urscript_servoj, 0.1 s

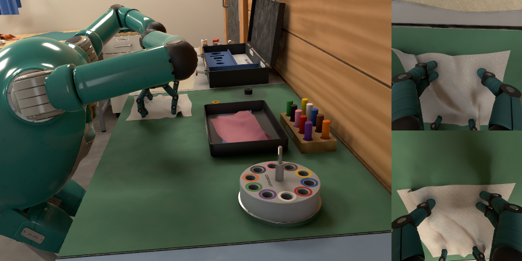R joints 129 29 -74 108 99 -89 -66, 356 87 16, -2 1 -100, -99 10 2, 81, tips 0 -50 145, 12 50 146, -12 45 147. L joints 133 99 -93 138 -76 81 60, 372 261 17, -1 0 -100, 99 -11 -1, 75, tips 0 48 146, 12 -44 147, -12 -44 147. Torso joints 298. Base. Camera 381 -1054 433, 8 91 -40, 99 -11 -7
servoj([2.2524, 0.5064, -1.2985, 1.8929, 1.7223, -1.5533, -1.1561]) # right
rq_move(92) # right
set_thumb([0.000, -0.050, 0.145]) # right
set_index([0.012, 0.050, 0.146]) # right
set_middle([-0.012, 0.045, 0.147]) # right
servoj([2.3148, 1.7248, -1.6206, 2.4118, -1.3320, 1.4145, 1.0389]) # left
rq_move(103) # left
set_thumb([0.000, 0.048, 0.146]) # left
set_index([0.012, -0.044, 0.147]) # left
set_middle([-0.012, -0.044, 0.147]) # left
set_torso([0.298])
set_base([0.000, 0.000, 0.0000])

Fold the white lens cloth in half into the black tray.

servoj([2.2477, 0.5065, -1.3017, 1.8876, 1.7212, -1.5526, -1.1619]) # right
rq_move(119) # right
set_thumb([0.000, -0.038, 0.145]) # right
set_index([0.012, 0.041, 0.146]) # right
set_middle([-0.012, 0.036, 0.146]) # right
servoj([2.3090, 1.7290, -1.6247, 2.4164, -1.3387, 1.4083, 1.0377]) # left
rq_move(84) # left
set_thumb([0.000, 0.051, 0.145]) # left
set_index([0.012, -0.052, 0.147]) # left
set_middle([-0.012, -0.048, 0.147]) # left
